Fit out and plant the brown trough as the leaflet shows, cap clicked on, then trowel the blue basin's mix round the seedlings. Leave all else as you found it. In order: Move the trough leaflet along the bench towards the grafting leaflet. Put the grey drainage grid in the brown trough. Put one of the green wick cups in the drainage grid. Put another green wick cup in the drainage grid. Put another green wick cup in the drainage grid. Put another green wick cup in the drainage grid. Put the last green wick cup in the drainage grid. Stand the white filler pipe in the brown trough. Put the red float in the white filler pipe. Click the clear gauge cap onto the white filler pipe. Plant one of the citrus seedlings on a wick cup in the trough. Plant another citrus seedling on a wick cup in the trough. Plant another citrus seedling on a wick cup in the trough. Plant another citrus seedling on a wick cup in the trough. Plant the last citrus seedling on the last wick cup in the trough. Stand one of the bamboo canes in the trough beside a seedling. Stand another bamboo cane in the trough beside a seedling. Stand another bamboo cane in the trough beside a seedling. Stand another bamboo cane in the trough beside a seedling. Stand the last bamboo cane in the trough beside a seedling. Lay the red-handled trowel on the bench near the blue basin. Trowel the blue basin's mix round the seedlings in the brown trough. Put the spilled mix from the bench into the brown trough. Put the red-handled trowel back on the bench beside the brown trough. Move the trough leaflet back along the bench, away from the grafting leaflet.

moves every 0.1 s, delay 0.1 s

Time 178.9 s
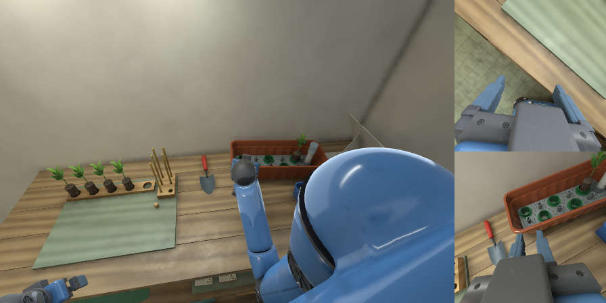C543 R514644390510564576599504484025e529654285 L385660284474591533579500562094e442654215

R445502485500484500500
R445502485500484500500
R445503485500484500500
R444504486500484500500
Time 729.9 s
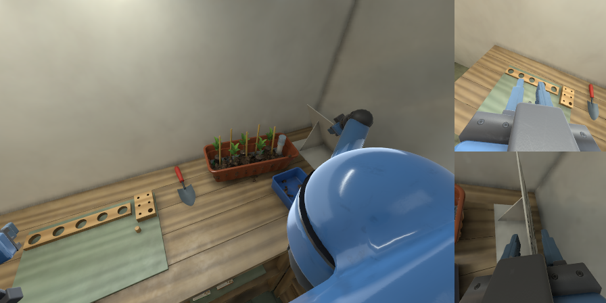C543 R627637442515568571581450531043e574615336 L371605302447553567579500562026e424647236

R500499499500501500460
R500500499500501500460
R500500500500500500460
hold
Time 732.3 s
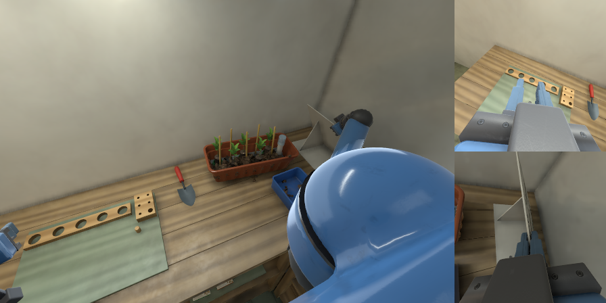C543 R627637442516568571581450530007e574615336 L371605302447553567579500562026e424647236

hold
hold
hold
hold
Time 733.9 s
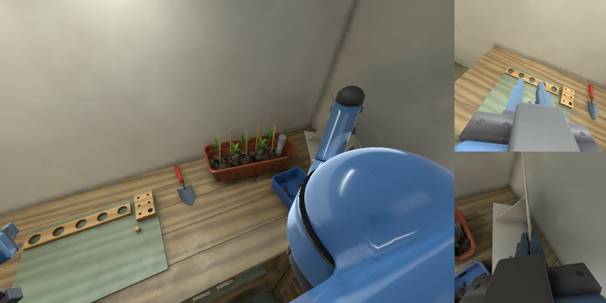C543 R619610425546568557586451489007e565621337 L371605302447553567579501562026e424647236

R488480475500519499500
R488481475500519499500
R487481474500518500500
R485478472500516500500
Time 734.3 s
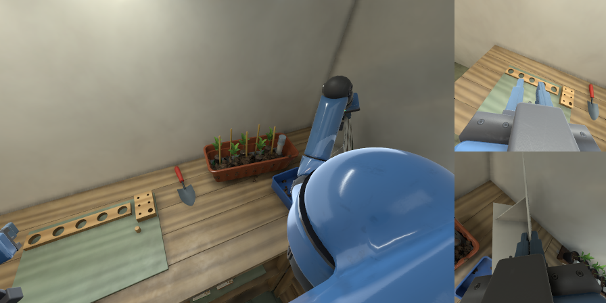C543 R614602415560569540580451465007e559620340 L371605302447553567579501562026e424647236

R485477472500513499500
R490484482500508499500
hold
hold
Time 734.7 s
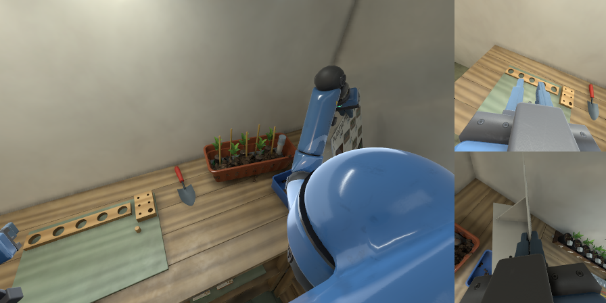C543 R609595406566569530573451452007e555619343 L371605302447553567579500562026e424647236

hold
hold
hold
hold
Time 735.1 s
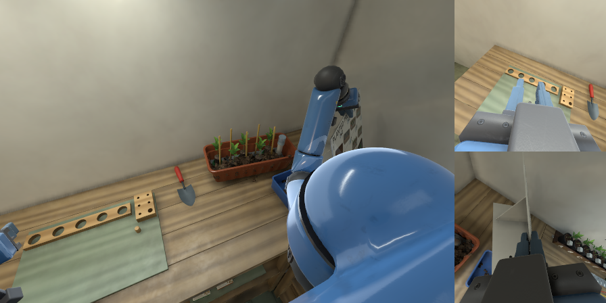C543 R609595406566569530573451453007e555619343 L371605302447553567579501562026e424647236

R499498499500500499500
hold
hold
hold
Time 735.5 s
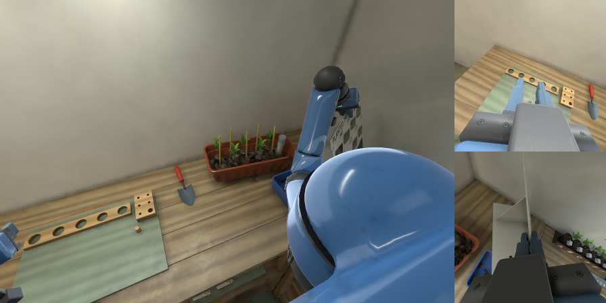C543 R609595406566568530573450452007e555619343 L371605302447553567579500562026e424647236

R500499499 B500502500
B501511500
B503523500
B506535499
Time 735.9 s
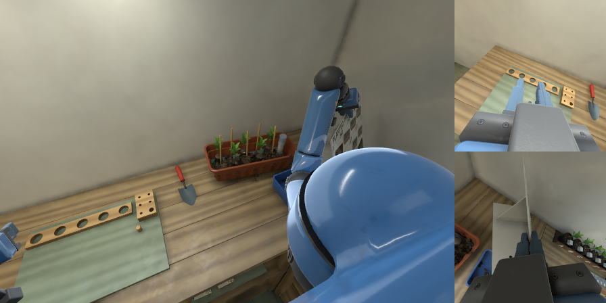C543 R608596405566569530573451453007e554619342 L371605302447552567579501562026e423646236

B507545500
B507554500
B508559500
B509561499
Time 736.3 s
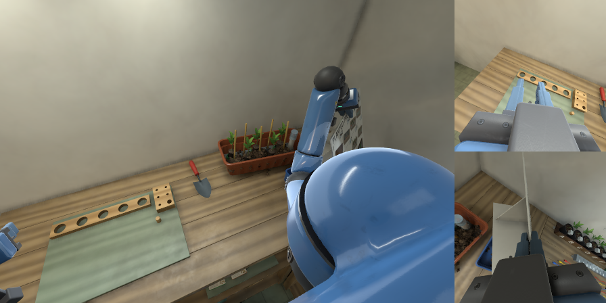C543 R609595406566568530573450453007e558619344 L371605302447553567579501562026e427647238

B509559499
B508555499
B507549500
B505541500
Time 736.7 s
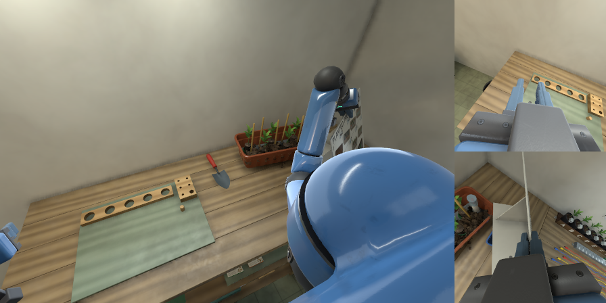C543 R609595406566568530573450452007e558619344 L371605302447553567579500562026e427647238

B504530500
B503518500
B502508500
B503508500
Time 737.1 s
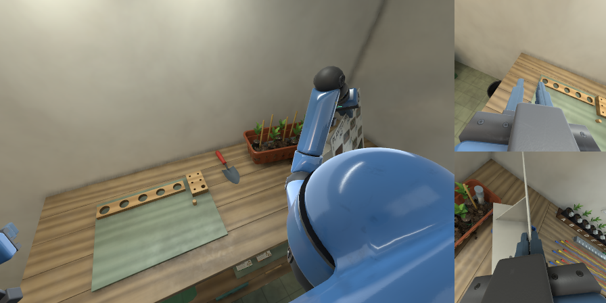C543 R609594406567568531573450452007e556619344 L372605302448553567579500562026e425647237

B506518500
B511531499
B515542499
B517551500
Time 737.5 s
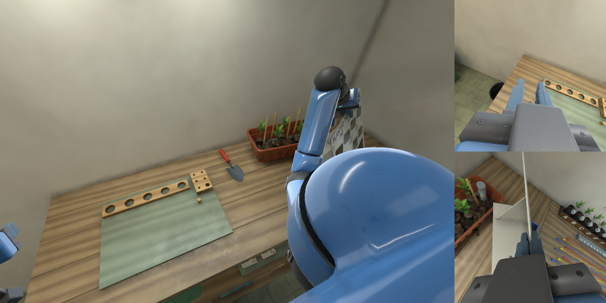C543 R608596405566569530573451453007e554619342 L371604302447552567579501562026e423646236

B519556500
B520557499
B520556499
B519554499
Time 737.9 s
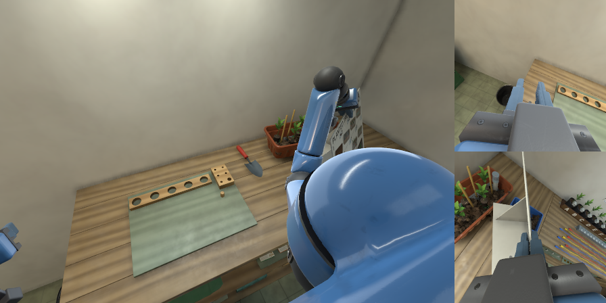C543 R609595406566568530573450452007e559619344 L372605302447553567579500562026e428647238

B517549500
B514541500
B511531500
B507519500
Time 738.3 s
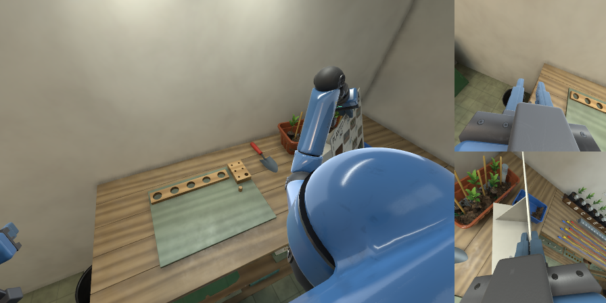C543 R609594406567568530573450452007e558619344 L372606302448553567579500562026e427647237

B503508500
hold
hold
hold
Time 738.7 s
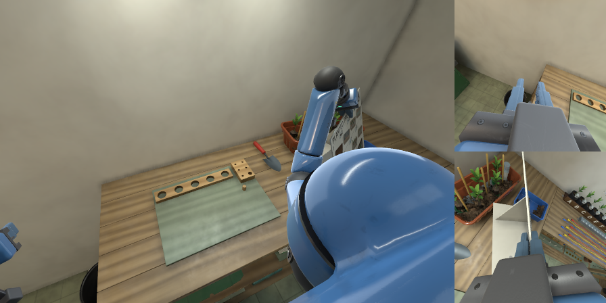C543 R609595405566568530573451452007e554619342 L371605302447553567579501562026e423647236

hold
hold
hold
hold
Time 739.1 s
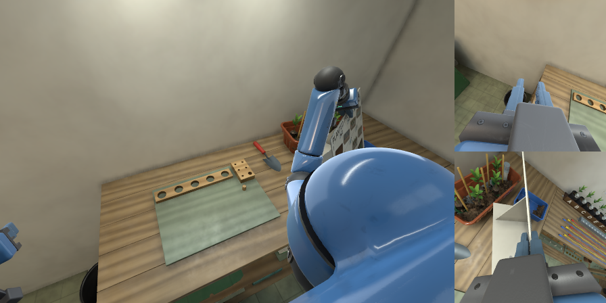C543 R609595406566568530573450452007e555619343 L371605302447553567579500562026e424647237

hold
hold
hold
hold
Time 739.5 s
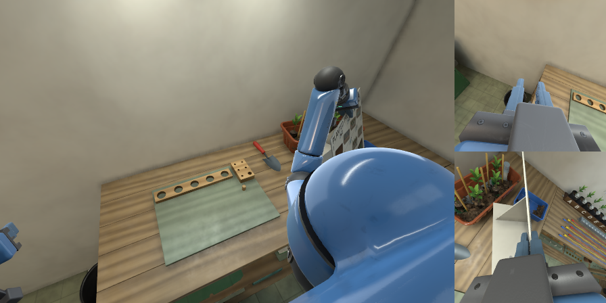C543 R609595405566568530573451452007e554619342 L371605302447553567579501562026e423647236

hold
hold
hold
hold
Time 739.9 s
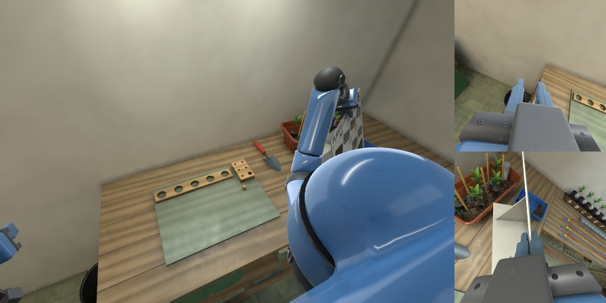C543 R609595406566568530573450452007e555619343 L371605302447553567579500562026e424647236

hold
hold
hold
hold
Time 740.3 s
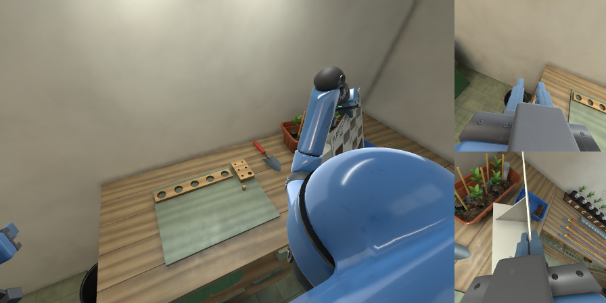C543 R609595406566568530573450452007e555619343 L371605302447553567579500562026e424647236

hold
hold
hold
hold
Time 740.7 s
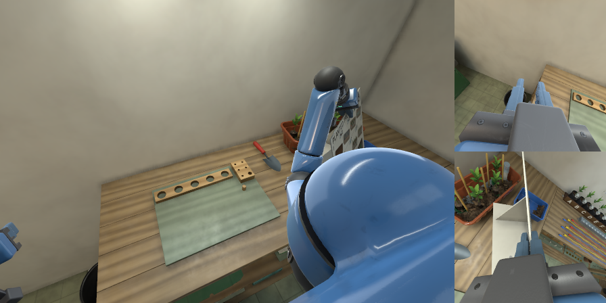C543 R609595406566568530573451452007e555619343 L371605302447553567579500562026e424647236

hold
hold
R502507505500507499500
R505515511500515499500
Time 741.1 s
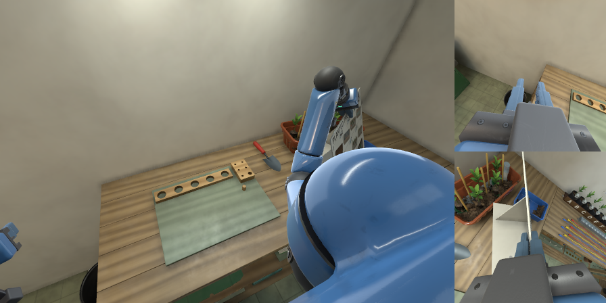C543 R609595406567568529572451451007e555619343 L371605302447553567579500562026e424647236

R505522514500517500500
R505526514500517500500
R506529513500518500500
R505531513500518499500
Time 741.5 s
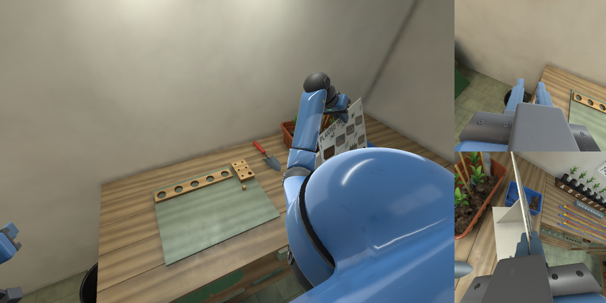C543 R612607412572569511557450435007e552617345 L371605302447553567579500562026e424647236

R505532513501520498500
R504534514502519498500
R503535511502515498500
R502535507501511499500
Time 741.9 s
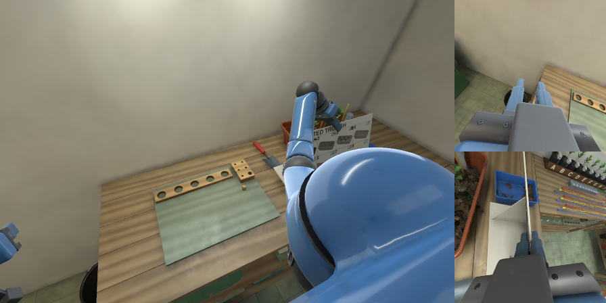C543 R614622418572569491538450422008e552610350 L371605302447552567579500562026e424647236

R501527503500506499500
R500517500
R500514499
R500513499
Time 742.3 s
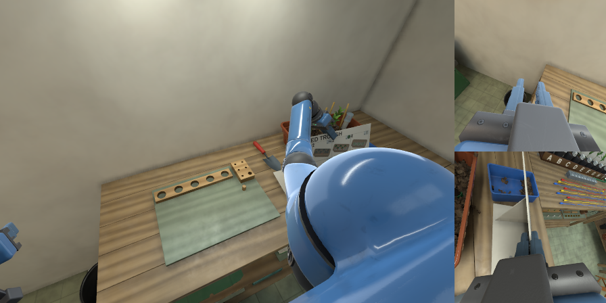C543 R615634420572568486531450419007e552607352 L371605302447553567579501562026e424647236

R500507499
hold
R500501500
hold
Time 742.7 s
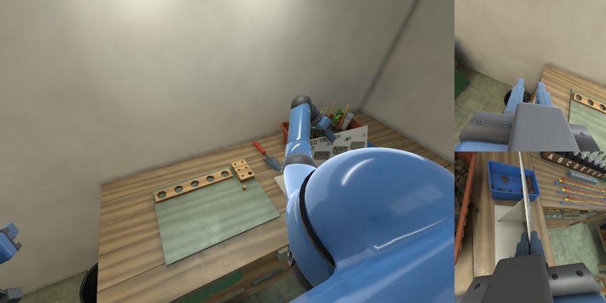C543 R615636420573567486531450419007e552608351 L371605302447553567579500562026e424647236

hold
hold
hold
hold
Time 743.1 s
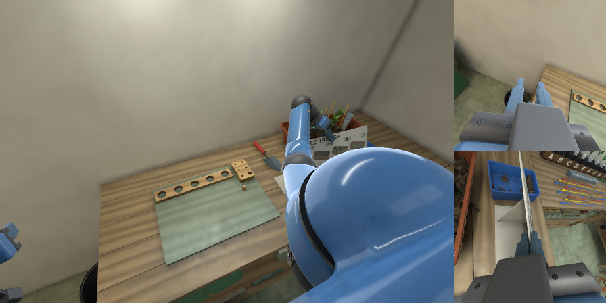C543 R615636420573567486531450419007e552608352 L371605302447553567579500562026e424647236

hold
hold
hold
hold
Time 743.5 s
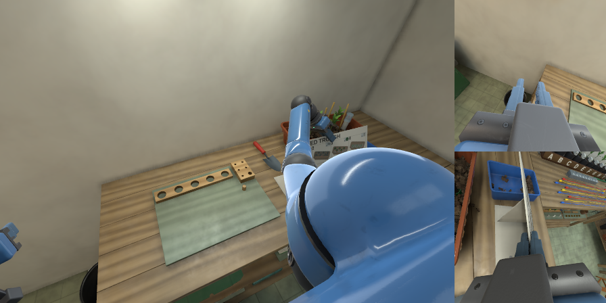C543 R615636420573567486531450419007e552608351 L371605302447553567579500562026e424647236

R501501499500500501537 L500499500500500500540
L500499500500500500540
L501500500500500500540
L501500499500500500540
L501499499500500500540
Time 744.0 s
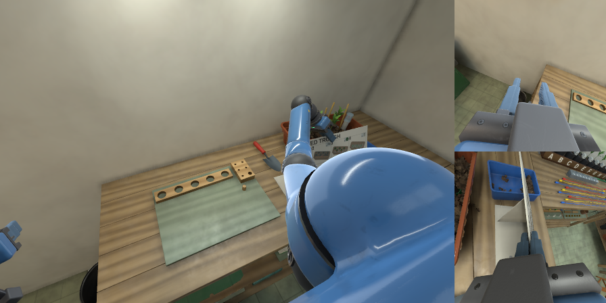C543 R615636420572568486531450419007e552608351 L371605302447553567579500562046e424647236

L500499500500500500534
hold
hold
R499499500
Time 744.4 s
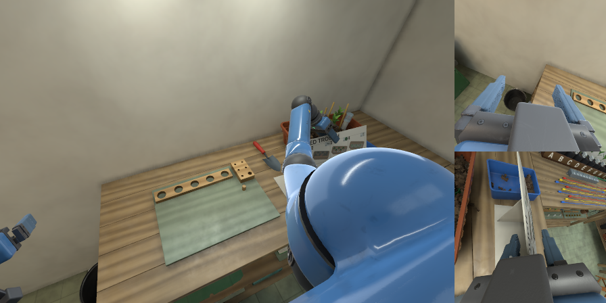C543 R615637420572568486531450419044e552608351 L371605302447553567579500562094e424646236

R492492501500500501500
R483483503500500501540
R478476504500500501540
R478474503500500501540
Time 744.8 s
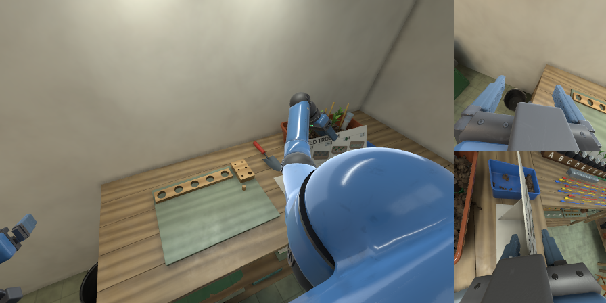C543 R611633420571569486532450419044e550607352 L371605302447553567579500562094e424646236

R485467502500501500540
R492458501
R498453500500500500500
R501453499
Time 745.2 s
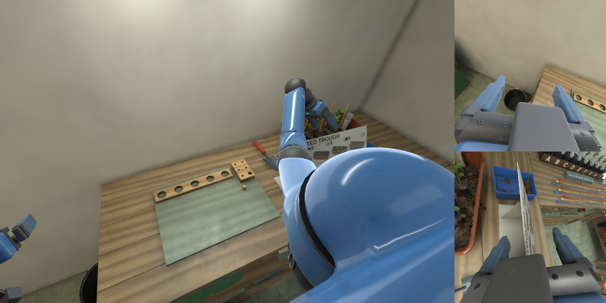C543 R604618421571569486532451419084e548602355 L371605302447553567579500562094e424646236

R501467499
R500487500
hold
hold
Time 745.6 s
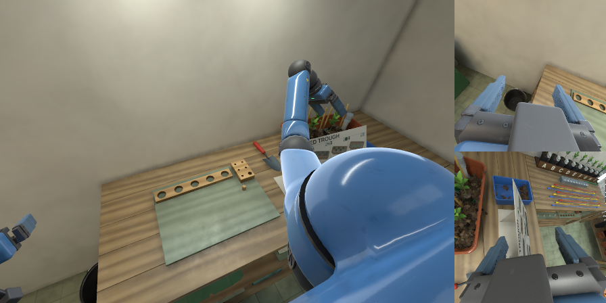C543 R604604422571569486532451419093e548596358 L371605302447553567579500562094e424646237

hold
hold
L500500499
R500499499
